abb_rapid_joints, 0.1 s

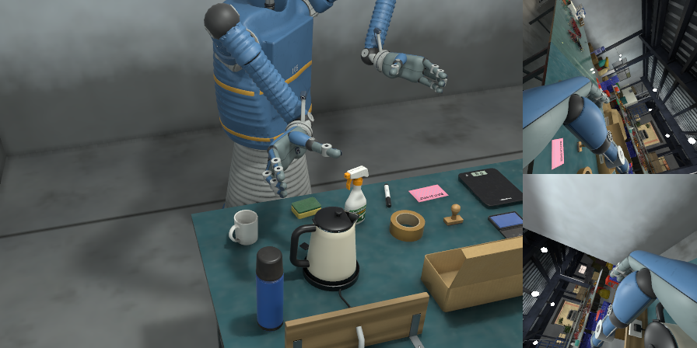R joints 151 46 -10 121 27 93 66, 600 -799 400, 85 -52 10, -50 -85 -16, 154, tips 26 -17 196, 37 167 198, 7 168 200, -22 168 194. L joints 129 12 31 130 -12 78 70, 674 -43 395, 45 -89 10, -89 -44 12, 154, tips 26 17 196, 37 -167 199, 7 -168 200, -22 -169 194. Torso joints 242. Camera 1196 -2027 1288, -43 71 -56, 86 51 -2
T_ROB_R: MoveAbsJ [150.8,46.2,-10.0,121.1,27.0,92.9,65.8], vmax, fine, tool0;
T_ROB_R: g_MoveTo 153.6;
T_ROB_R: Set_thumb [26.5,-17.4,196.3];
T_ROB_R: Set_index [37.1,167.1,198.5];
T_ROB_R: Set_middle [7.0,167.9,199.6];
T_ROB_R: Set_ring [-22.0,168.5,193.7];
T_ROB_L: MoveAbsJ [129.2,11.7,31.4,129.5,-12.2,77.5,69.9], vmax, fine, tool0;
T_ROB_L: g_MoveTo 153.6;
T_ROB_L: Set_thumb [26.5,17.3,196.4];
T_ROB_L: Set_index [37.1,-167.0,198.5];
T_ROB_L: Set_middle [7.0,-167.6,199.6];
T_ROB_L: Set_ring [-22.1,-168.6,193.7];
Set_torso [241.9];

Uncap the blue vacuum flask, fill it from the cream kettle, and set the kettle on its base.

T_ROB_R: MoveAbsJ [145.6,48.0,-19.1,115.1,17.4,87.0,73.5], vmax, fine, tool0;
T_ROB_R: Set_thumb [26.3,-17.3,196.4];
T_ROB_R: Set_index [37.1,167.0,198.5];
T_ROB_R: Set_middle [7.0,167.8,199.6];
T_ROB_R: Set_ring [-22.1,168.4,193.7];
T_ROB_L: MoveAbsJ [129.1,11.8,31.3,129.5,-12.4,77.5,70.0], vmax, fine, tool0;
